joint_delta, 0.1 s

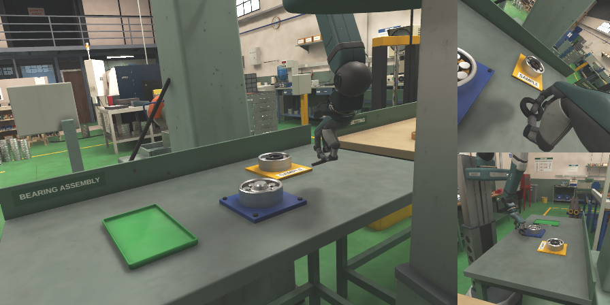R joints 7 79 130 -64 -1, 360 -22 79, -5 0 -100, 99 -11 -5, 2, tips 17 34 106, 20 57 108, 6 45 63. Torso joints 969. Base. Camera -348 425 318, 94 -24 -23, -27 -96 -9

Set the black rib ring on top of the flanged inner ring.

R425498504509506498t502512494i500487492m500500500 B500500500
